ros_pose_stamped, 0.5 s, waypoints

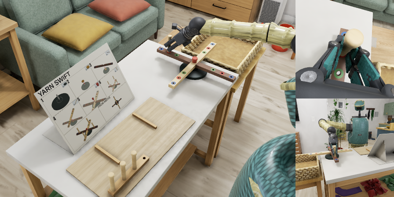R 1021 -312 103, 62 20 -76, 30 -96 -1, 16. Base. Camera -99 581 1051, 61 -41 -68, -55 -83 1
pose: {position: {x: 1.0206, y: -0.3121, z: 0.1029}, orientation: {x: -0.927, y: -0.138, z: -0.343, w: 0.058}}
gripper: {position: 0.0161}
base: {forward: 0.0000, left: 0.0000, turn_left: 0.000}

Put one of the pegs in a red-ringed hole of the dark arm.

pose: {position: {x: 1.0206, y: -0.3119, z: 0.0980}, orientation: {x: -0.926, y: -0.139, z: -0.346, w: 0.056}}
gripper: {position: 0.0382}
base: {forward: 0.0001, left: 0.0000, turn_left: 0.000}
